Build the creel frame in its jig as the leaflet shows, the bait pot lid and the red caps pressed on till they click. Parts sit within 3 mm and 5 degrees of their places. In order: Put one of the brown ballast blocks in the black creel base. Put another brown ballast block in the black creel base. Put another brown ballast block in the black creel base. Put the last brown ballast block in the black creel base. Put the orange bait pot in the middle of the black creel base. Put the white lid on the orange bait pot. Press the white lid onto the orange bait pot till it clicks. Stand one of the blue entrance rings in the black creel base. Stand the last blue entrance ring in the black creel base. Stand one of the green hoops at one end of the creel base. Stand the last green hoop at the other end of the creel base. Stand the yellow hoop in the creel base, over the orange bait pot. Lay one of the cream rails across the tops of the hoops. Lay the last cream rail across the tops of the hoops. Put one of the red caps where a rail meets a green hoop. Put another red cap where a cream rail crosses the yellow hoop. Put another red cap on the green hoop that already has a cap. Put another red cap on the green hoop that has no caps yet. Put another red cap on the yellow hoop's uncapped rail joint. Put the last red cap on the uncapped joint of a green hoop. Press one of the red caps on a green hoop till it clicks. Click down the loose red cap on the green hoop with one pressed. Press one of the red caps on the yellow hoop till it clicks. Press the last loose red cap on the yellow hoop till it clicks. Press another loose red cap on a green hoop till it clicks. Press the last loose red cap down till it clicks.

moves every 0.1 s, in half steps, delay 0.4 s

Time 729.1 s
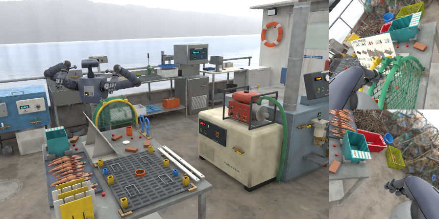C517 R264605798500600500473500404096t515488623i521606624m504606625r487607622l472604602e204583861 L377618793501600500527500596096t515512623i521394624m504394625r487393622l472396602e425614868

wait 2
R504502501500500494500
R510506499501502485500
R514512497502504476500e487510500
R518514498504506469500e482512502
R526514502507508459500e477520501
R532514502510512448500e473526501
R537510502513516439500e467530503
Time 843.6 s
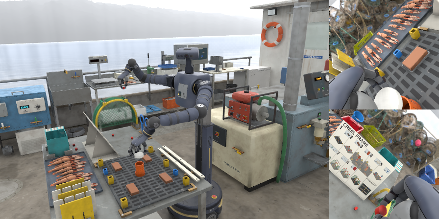C517 R410602749500600500419500442005t515533624i515561625m507545564r490541558l478541552e446596830 L454670577501600500597499523053t515489624i524422625m506421625r490457556l478458551e551616610

L489536499505500484500
L491530499502500487500
L494524500501500491500
L498520501501500496500
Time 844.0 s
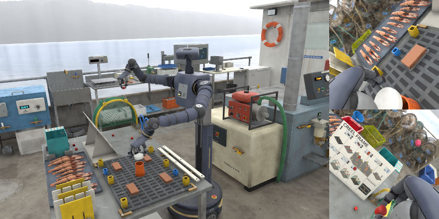C517 R410601749500600500419500442005t515533624i515561625m507545564r490541558l478541552e446596830 L453673577505600501597495523053t515489624i524422625m506421625r490457556l478458551e547617611

L500518500
L504510501
L507502502500500500500
L511500502
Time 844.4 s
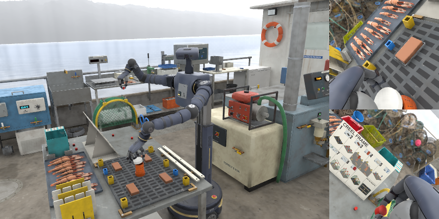C517 R410602749500600500419500442005t515533624i515561625m507545564r490541558l478541552e446596830 L452680577514599504596485522053t515489624i524422625m506421625r490457556l478458551e538618616

L511500502
L509502501499500509500
L506504500496500518500
L506504500495500523500
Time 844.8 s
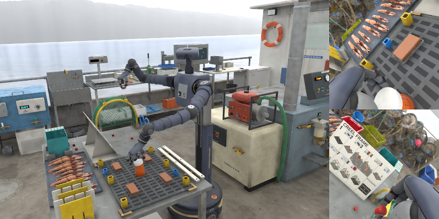C517 R410602749500600500419500441005t515533624i515561625m507545564r490541558l478541552e446596830 L452682577515599504596484522053t515489624i524422625m506421625r490457556l478458551e538619616

L507504502494500521500
L503508501498500513500
L496510499
L494508500
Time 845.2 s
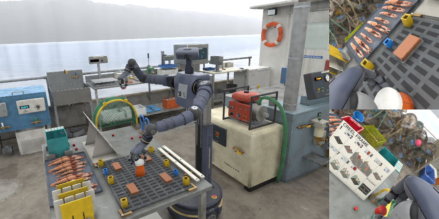C517 R410602749500600500419500441005t515533624i515561625m507545564r490541558l478541552e446596830 L454683578509600502597491522053t515489624i524422625m506421625r490457556l478458551e544621614

hold
hold
hold
Lt500492500i500504500m501503500
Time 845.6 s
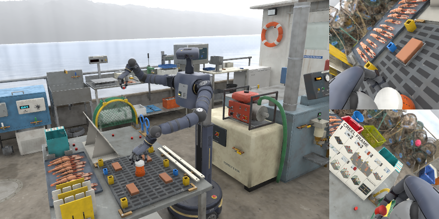C517 R410601749500600500419500441005t515533624i515561625m507545564r490541558l478541552e446596830 L454685578498600500597502522053t515489624i524422625m506421625r490457556l478458551e550624613

Lt500501500i500501500m500501500
Lt500501500i500499500m500499500
Lt500502500i500497500m499497500
Lt500503500i500496500m500496500
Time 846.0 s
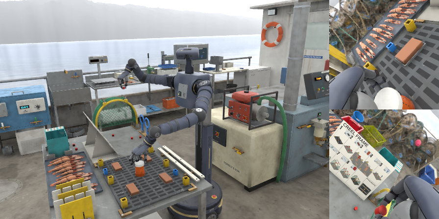C517 R410601749500600500419500441005t515533624i515561625m507545564r490541558l478541552e446596830 L454685578498600501597501522053t514489624i524422625m506421625r490457556l478458551e550624613

Lt500507500i500491500m500491500r500501502l500501501
Lt501505500i500491500m500491500r500503503l501503503
Lm500494500r500502506l500501504
Li500497500r500501504l500501503
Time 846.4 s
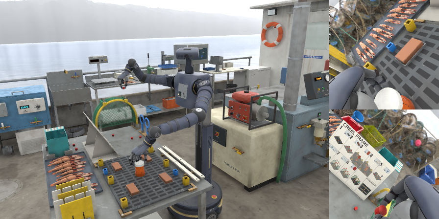C517 R410602749500600500419500442005t515533624i515561625m507545564r490541558l478541552e446596830 L453685578499600501597501522058t514492625i524420625m506419625r490457556l478458551e550624613

Ll501501506
Lr500500502
hold
L500490500r500500502
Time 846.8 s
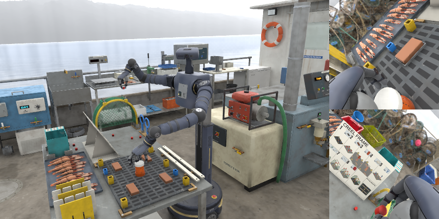C517 R410602749500600500419500442005t515533624i515561625m507545564r490541558l478541552e446596830 L453685578498600501597501522072t515497625i524411625m506410625r490460560l478460554e550624613

L500472500r500500502e506480492
L500456500r500500502
L501448502r500500502
L501450502
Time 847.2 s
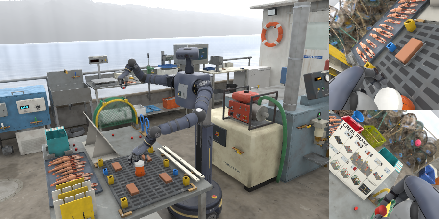C517 R410602749500600500419500442005t515533624i515561625m507545564r490541558l478541552e446596830 L454685578499600501597501522072t515497625i524410626m506410625r490459563l479461559e550624613

L500458500
L500474500
hold
L500498500
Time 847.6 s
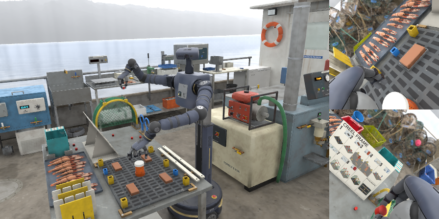C517 R410602749500600500419500442005t515533624i515561625m507545564r490541558l478541552e446597830 L454676578498600500597501522072t515497625i524410626m506410625r490460565l479461559e551619611

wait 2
Lt505497501i500497499m501499500
Lt531480499i501485497m500490500r500501507l500500501
Lt552454487i502465487m500468497r498493532l499500514
Lt550432468i502460481m499455490r494453553l492479540
